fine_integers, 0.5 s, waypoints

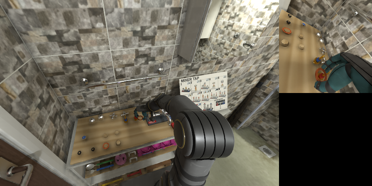R 443 13 120, 4 3 -100, 71 70 5, 32, tips 13 17 104, 20 62 105, 5 61 105. Camera 22 136 668, 75 -21 -63, -27 -96 0
44312,1350,12027,12079,28763,722,3206,1273,1670,10433,1960,6166,10521,546,6107,10518

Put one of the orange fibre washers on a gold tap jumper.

48240,-7278,11987,14253,27736,595,1738,1286,2033,10387,1929,5940,10493,543,5997,10434
